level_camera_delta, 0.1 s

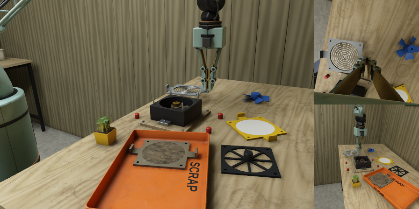R 202 335 1100, -1 100 -1, 92 1 -38, 5. Base. Camera 408, -2 35 94, 100 5 0

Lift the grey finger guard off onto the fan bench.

R501530501502503499495 B500500500
